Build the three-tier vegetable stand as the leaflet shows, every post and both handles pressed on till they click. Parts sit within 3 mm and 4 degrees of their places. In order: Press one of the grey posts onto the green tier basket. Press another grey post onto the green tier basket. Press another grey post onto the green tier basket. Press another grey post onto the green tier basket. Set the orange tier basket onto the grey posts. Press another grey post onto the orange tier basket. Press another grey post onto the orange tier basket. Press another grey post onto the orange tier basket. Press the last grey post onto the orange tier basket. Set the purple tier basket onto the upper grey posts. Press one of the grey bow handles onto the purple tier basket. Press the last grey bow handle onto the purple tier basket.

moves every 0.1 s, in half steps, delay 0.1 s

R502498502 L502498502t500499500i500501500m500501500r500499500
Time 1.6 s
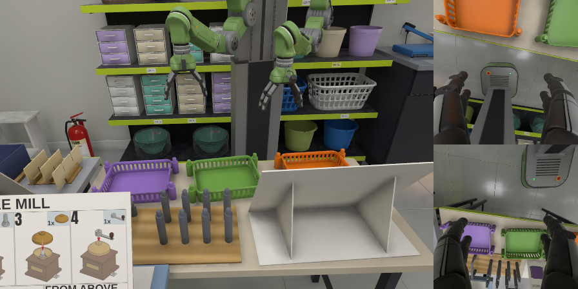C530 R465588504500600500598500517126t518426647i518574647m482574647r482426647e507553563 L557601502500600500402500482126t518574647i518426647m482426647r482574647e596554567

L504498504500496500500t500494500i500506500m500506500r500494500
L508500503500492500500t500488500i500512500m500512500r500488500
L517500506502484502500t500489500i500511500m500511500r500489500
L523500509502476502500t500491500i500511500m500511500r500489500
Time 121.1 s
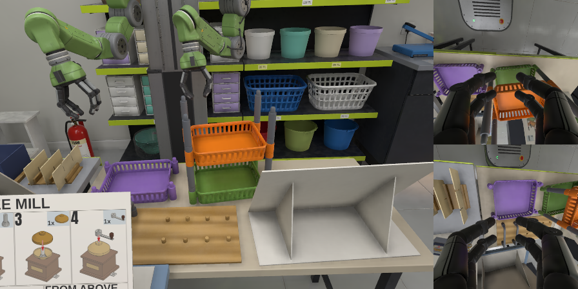C530 R393582450525596492597475505034t518475646i518525646m482525647r482475647e397547525 L478587495511598481599490506033t519525646i518475647m482475647r482525646e512559563

R500552500e500548502 L500552502e500548502
R500548502e500548500 L500548502e500546500
R500544502e500548500 L500546502e500546500
R500542502e500544500 L500544502e500546500
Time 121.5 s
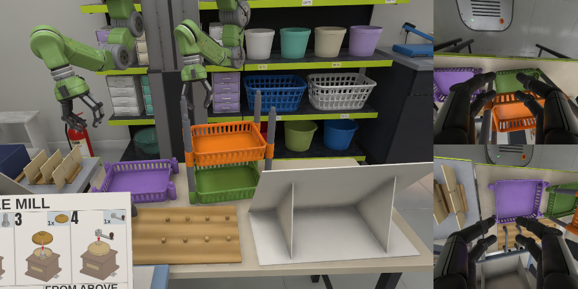C530 R393593450525596492597475505034t518475646i518525646m482525647r482475647e397558525 L478598495511598481599490506033t519525646i518475647m482475647r482525646e513569563

R500542502e500542500 L500542502e500544500
R500542502e500542500 L500540502e500542500
R500540502e500542500 L500540502e500542500
R500540502e500542500 L500540502e500542500
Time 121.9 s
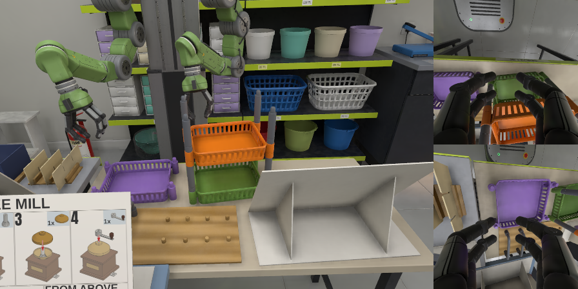C530 R393603450525596492597475505034t518475646i518525646m482525647r482475647e397568525 L478608495511598481599490506033t519525646i518475647m482475647r482525646e513579563

R500542502e500544500 L500542500e500542500
R500540502e500542500 L500542502e500542500
R500540502e500542500 L500542502e500542500
R500542502e500542500 L500542502e500542500
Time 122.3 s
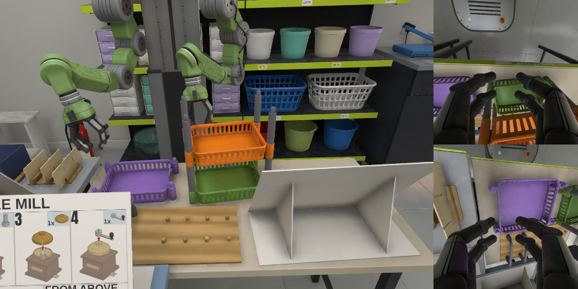C530 R393612450525596492597475505034t518475646i518525646m482525647r482475647e397577525 L478617495511598481599490506033t519525646i518475647m482475647r482525646e513588563

R500540502e500542500 L500540502e500542500
R500536502e500538500 L500536500e500540498
R500528500e500532498 L500528500e500534498
R500518500e497524497 L500518502e498522499
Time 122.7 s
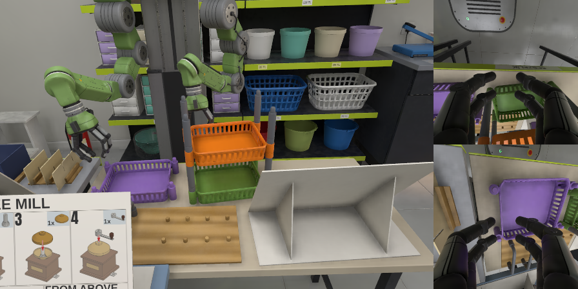C530 R393621450525596492597475505034t518475646i518525646m482525647r482475647e397586526 L478626495511597481599490506033t519525646i518475647m482475647r482525646e513597563

Re500512498 Le500510498
hold
hold
hold
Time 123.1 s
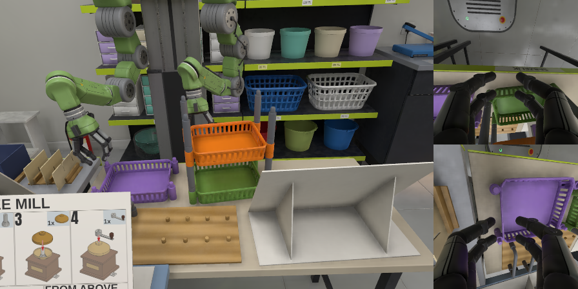C530 R393623450525596492597475505034t518475646i518525646m482525647r482475647e397589525 L478628495511598481599490506033t519525646i518475647m482475647r482525646e512600563

R500502502 L496500501
R497514503494502499500 L481500498
R495528503485504499500 L462500495
R497534503485504499500 L439500486
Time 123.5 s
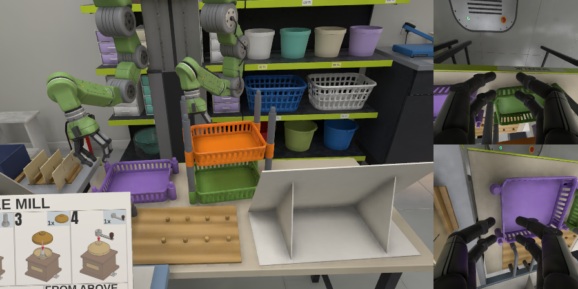C530 R393625450525596488597475505034t518475646i518525646m482525647r482475647e397591526 L475628494511597481599490506033t519525646i518475647m482475647r482525646e512600561

R496530501489502498500 L422500475
R498518500494500499500 L424498456
L432498438
L438498428
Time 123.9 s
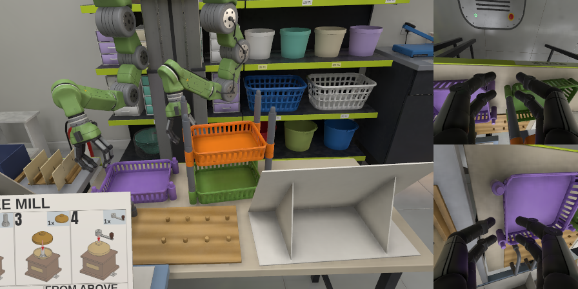C530 R392631450526595481597475506034t518475646i518525646m482525647r482475647e398597531 L460628487512597481599489506033t519525646i518475647m482475647r482525646e504600549

R500500502 L445498425
L456498418
L470498415499502502500
L491500416
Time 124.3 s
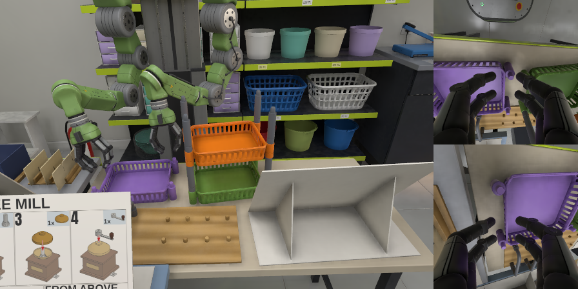C530 R392631450525595481597475506034t518475646i518525646m482525647r482475647e398597531 L448628469512598482599489506033t519525646i518475647m482475647r482525646e489600535

L508502422
L513508443
L511512467
L509508486
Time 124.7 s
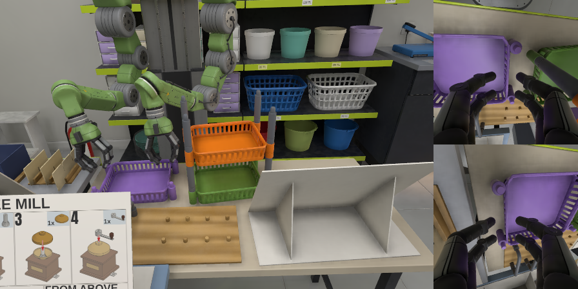C530 R392631450526595481597475506034t518475646i518525646m482525647r482475647e398597531 L449630454511598482599490506033t519525646i518475647m482475647r482525646e483600524

hold
hold
hold
R505518497 L504520499
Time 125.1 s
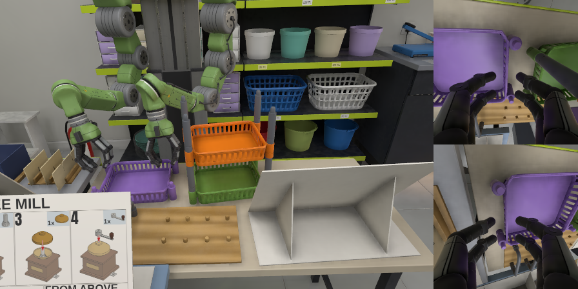C530 R392631450526595481597475506034t518475646i518525646m482525647r482475647e398597531 L449631453511598481599490506033t519525646i518475647m482475647r482525646e483600523

R511538493t500502500i500498500m500497500r500503500 L505540495t500499500i500503500m500503500r500498500
R515544492t500504500i500496500m500495500r500505500 L506546492t500496501i500505500m500505500r500496500
R515544492m500495500r500505500 L506544492i500505500m500505500r500496500
R511538495t500504500i500496500m500495500r500505500 L507538494t500496500i500505500m500505500r500496500
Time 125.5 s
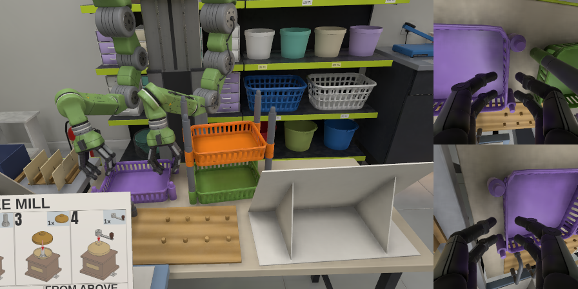C530 R394639448526595482597475506029t518478646i518523646m482522647r482478647e399599531 L450639452511598481599490506028t519522647i518479647m482478647r482522646e484603524

R510530498t500504500i500496500m500495500r500505500 L505530497t499495500i500505500m500505500r500496500
R506516499t500504500i500496500m500495500r500505500 L504516499t499495500i500505500m500505500r500496500
Rt500504500i500496500m500495500r500505500 L502504500t500495500i500505500m500505500r500496500
Rt500504501i500496501m500495500r500505500 Lt500495500i500505500m500505500r500496500
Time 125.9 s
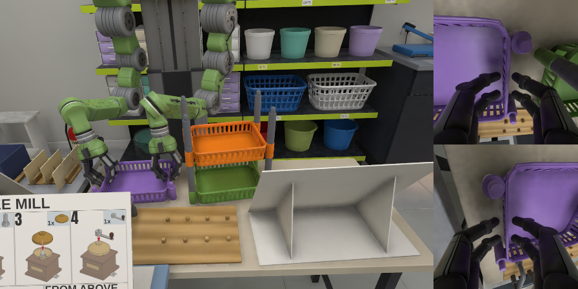C530 R396644447526595482597475506019t518483646i518518646m482516647r482484647e399601532 L451645451511598481599490506016t518517647i518484647m482484647r482518646e485605524

Rt500504501i500496501m500495500r500505500 Lt500495500i500505500m500505500r500496500
Rt500505500i500495500m500495500r500506500 Lt500495500i500505500m500505500r500496500
Rt500506500i500494500m500495500r500506500 Lt500495500i500505500m500505500r500496500
Rt500506500i500494500m500499500r500506500 Lt500495500i500501500m500505500r500496500
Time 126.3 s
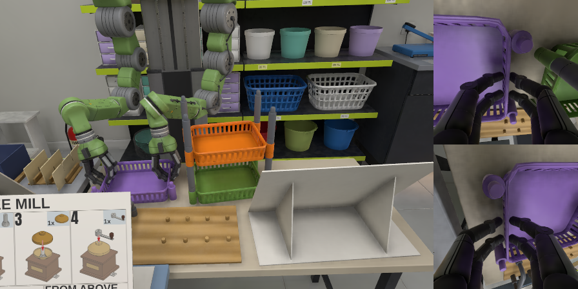C530 R396644447526595481597475506008t518488647i518513647m482511647r482490647e399601532 L451644450511598481599490506005t518510647i518489647m482490647r482513646e485605524

Rt500505500i500494500r500505500 Lt500495500m500506500r500496500
Rt500505500i500494500 Lt500496500m500500499r500496500
Rt500506497i500490495m500489495r500509495 Lt500500499m500500499r500495500
Rt500517490i500474484m500472485r500525484 Lt500500499r500495500
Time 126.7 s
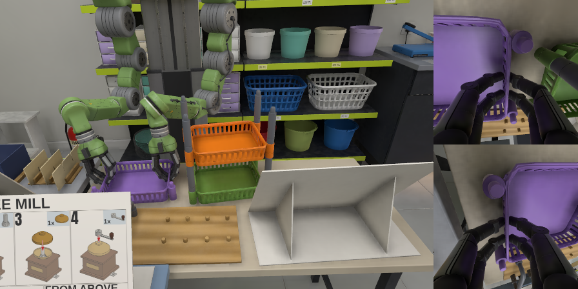C530 R396644447526595481597475506000t518494647i518509648m482511647r482494647e399601532 L451644451511598481599490506001t518506647i518489647m482491647r482509647e485605524

Rt500526482i500461471m500460473r500537472 Lt500493497i500509496m500509496r500494497
R502486500t500528481i500460470m500459471r500539470 L500488500t500482491i500525486m500525486r500478487
R501466496i500460470r500538471 L501468496t500473484i500538475m500538474r500465475
R502448489t501526482r500537471 L502448489t500471480i500541470m500541470r500462470
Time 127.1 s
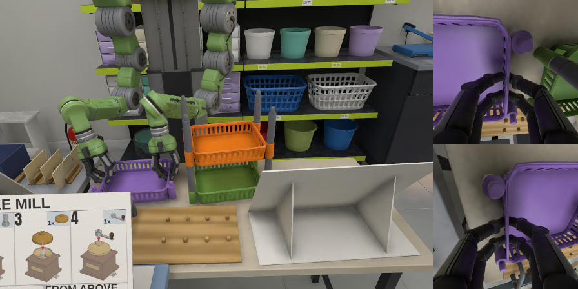C530 R396643447525595481597475506000t518496646i518508646m482509646r482497645e399601532 L451643450510598481599490506000t518505646i518491646m482493646r482506646e485604524

R502436483 L502436483i500540471m500540471r500462471
R503432479 L503432479i500539472
R503432479 L503434479
R503430479 L503434479
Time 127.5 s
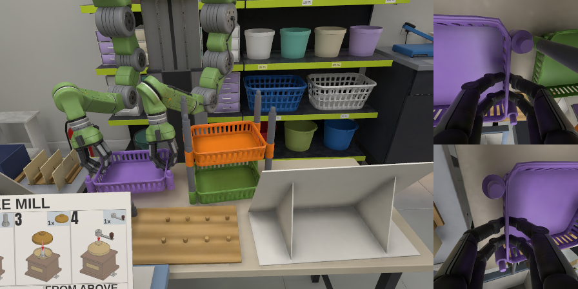C530 R396629443525595481597475506000t518496645i518508646m482509646r482497645e398597526 L451629446510598481599491505000t518504646i518492646m482493646r482506645e483600519

R503430479 L503432479
R503432479 L503432479
R503432479 L503432479
R501430479 L503432479
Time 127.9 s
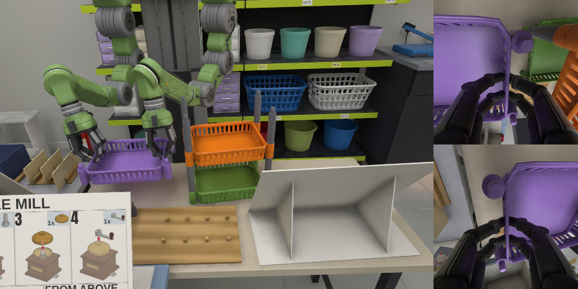C530 R396614438525595481597475506000t518496645i518508646m482509646r482497645e396590518 L451615441510598481599491505000t518504646i518492646m482493646r482506645e480591512

R501430479 L503432479
R503432479 L503432479
R503432479 L503434479
R502440483 L502442483
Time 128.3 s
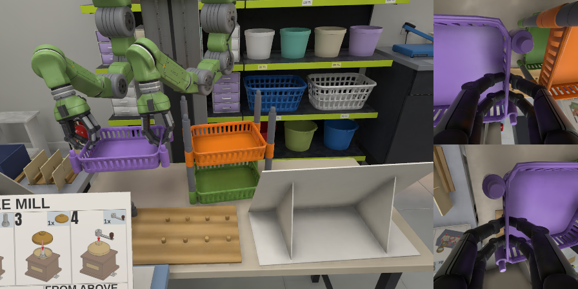C530 R396600433525595481597475506000t518496645i518508646m482509646r482497645e395580511 L452600436510598481599491505000t518504646i518492646m482493646r482506645e478577508

R502456489 L502456489
R501474494 L503474495
R502488500 L502488500
hold
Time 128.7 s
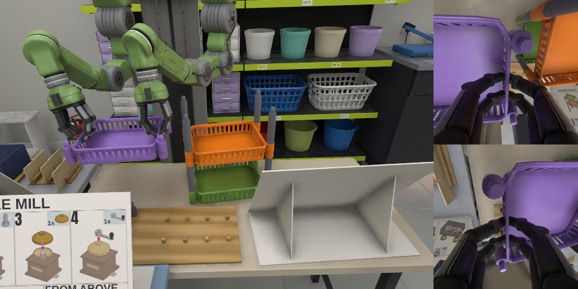C530 R397592430526595481597475506000t518496645i518508646m482509646r482497645e394572507 L452592433510598481599491505000t518504646i518492646m482493646r482506645e477568505

hold
hold
Re501482504 Le505472511
Re503482503
Lt500471480m500539472r500463472
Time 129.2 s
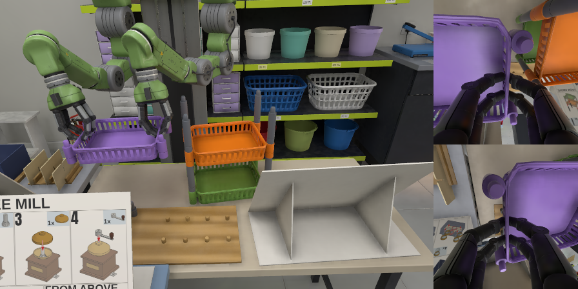C530 R397592430526595481597475506000t518496645i518508646m482509646r482497645e394572507 L452592433510598481599490505000t518504646i518492646m482493646r482506645e478566506

hold
Rt500526483i500460469m500459471r500537472
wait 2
R503494503 L502496501
R503486503e503474505 L502488501e497490497
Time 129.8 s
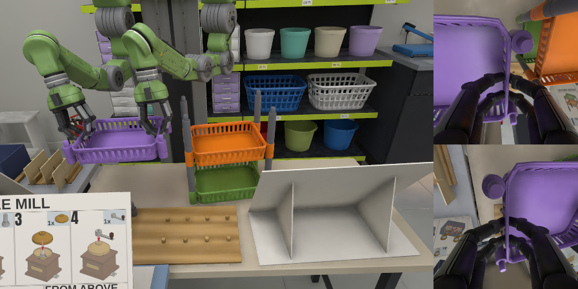C530 R397592430525595481597475506000t518496645i518508646m482509646r482497645e394572507 L452592433510598481599491505000t518504646i518492646m482493646r482506645e478565507

R502474501e501476504 L503476503e498478499
R502462501e500460500 L501464504e498466499
R503454503e500448502 L501456504500498498500e497458497
R503444503e500444500 L500444502e497448497
